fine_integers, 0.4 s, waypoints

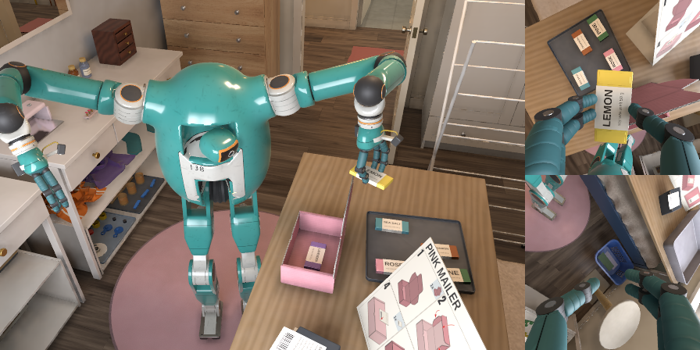R 404 -367 311, 34 35 -87, 72 50 49, 35, tips 0 -27 146, 12 25 147, -12 25 147. L 356 439 318, 7 13 -99, 72 -70 -4, 42, tips 0 30 145, 12 -29 147, -12 -30 146. Base. Camera 1282 114 1061, -78 3 -62, 6 100 -2
40421,-36731,31135,13129,25840,7275,3459,0,-2659,14590,1152,2510,14654,-1151,2510,14654,35613,43851,31828,-28066,-11792,-1806,4246,0,3027,14508,1151,-2907,14653,-1152,-2952,14629,0,0,0

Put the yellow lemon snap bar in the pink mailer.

40405,-36736,31150,13129,25837,7284,3464,0,-2655,14596,1151,2467,14688,-1151,2467,14688,34263,32559,31248,-30422,-4582,-2187,2812,0,1392,14032,1152,-1608,14353,-1151,-1651,14330,-15,1,0
